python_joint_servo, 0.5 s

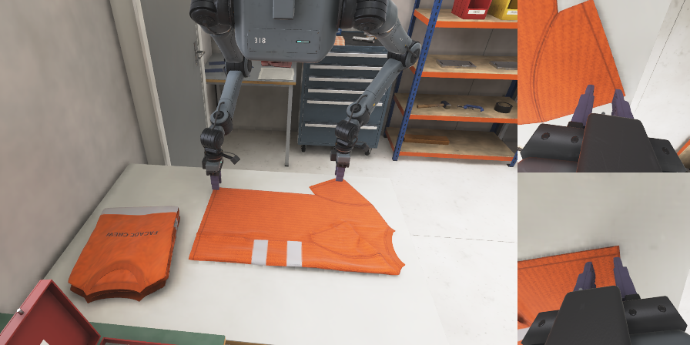R joints -46 -8 2 113 11 -67 70, 138 -242 45, 0 0 -100, -100 -4 0, 32. L joints -56 36 -25 116 5 -52 -49, 15 246 45, 0 0 -100, -100 -3 0, 32. Torso joints 617. Base. Camera 1178 82 869, -80 -12 -58, -14 99 0
right.servo_j([-0.797, -0.143, 0.038, 1.976, 0.187, -1.169, 1.227])
right.gripper.move(0.032)
left.servo_j([-0.973, 0.628, -0.444, 2.017, 0.090, -0.916, -0.858])
left.gripper.move(0.032)
torso.move(0.617)
base.move(0.000, 0.000, 0.000)

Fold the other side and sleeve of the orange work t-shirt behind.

right.servo_j([-0.788, -0.158, 0.068, 1.913, 0.142, -1.113, 1.243])
left.servo_j([-0.956, 0.609, -0.481, 1.942, 0.128, -0.858, -0.881])
